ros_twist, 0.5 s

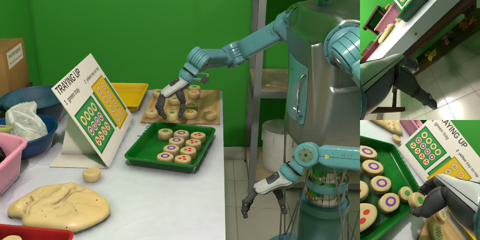R 540 -134 861, 0 0 -100, 99 12 -1, 39, tips 15 19 124, 21 73 126, 4 73 125. L 275 240 695, 0 0 -100, -100 0 0, 96, tips 15 12 123, 21 -106 124, 4 -106 125. Base. Camera 560 1309 1449, -3 -92 -39, -100 4 -1

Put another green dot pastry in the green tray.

right_twist: {linear: {x: 0.074, y: 0.145, z: -0.014}, angular: {x: -0.01, y: -0.01, z: 0.58}}
right_gripper: {position: 0.025}
right_thumb: {thumb_x: 0.000, thumb_y: 0.000, thumb_z: 0.000}
right_index: {index_x: 0.000, index_y: 0.000, index_z: 0.000}
right_middle: {middle_x: 0.000, middle_y: 0.000, middle_z: 0.000}
left_twist: {linear: {x: 0.000, y: 0.000, z: 0.000}, angular: {x: 0.00, y: 0.00, z: 0.00}}
left_gripper: {position: 0.096}
left_thumb: {thumb_x: 0.000, thumb_y: 0.000, thumb_z: 0.000}
left_index: {index_x: 0.000, index_y: 0.000, index_z: 0.000}
left_middle: {middle_x: 0.000, middle_y: 0.000, middle_z: 0.000}
cmd_vel: {linear: {x: 0.000, y: 0.000}, angular: {z: 0.000}}
